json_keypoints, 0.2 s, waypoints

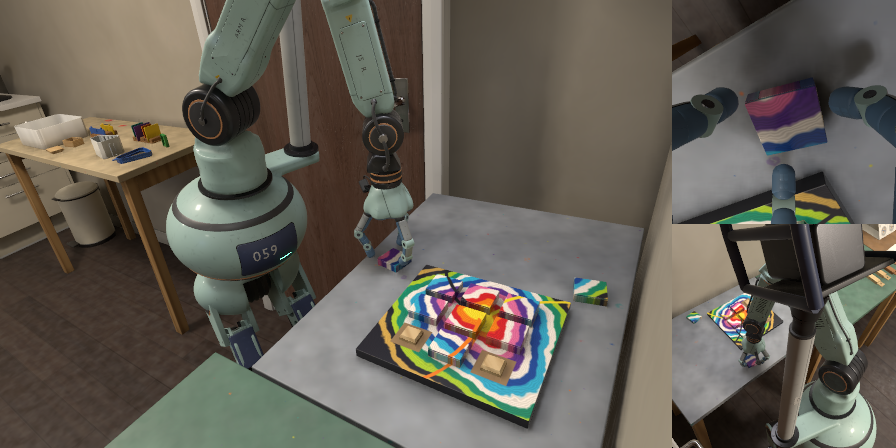R 272 173 33, 1 1 -100, 64 77 1, 67, tips 0 -42 147, 36 20 147, -36 21 146. Base. Camera 856 -335 525, -74 48 -48, 59 80 -11
{"arm": {"points": [271.3, 171.9, 153.3, 244.6, 139.0, 32.9, 300.1, 206.1, 33.7], "thumb": [0.0, -41.7, 146.7], "index": [36.1, 20.3, 146.7], "middle": [-35.9, 20.5, 146.3]}, "base": [0.0, 0.0, 0.000]}

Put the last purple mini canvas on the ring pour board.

{"arm": {"points": [272.1, 170.7, 141.3, 245.4, 137.7, 20.9, 300.8, 205.0, 21.7], "thumb": [0.0, -41.9, 146.7], "index": [36.2, 19.8, 146.8], "middle": [-35.7, 20.8, 146.3]}, "base": [0.0, -0.2, 0.000]}
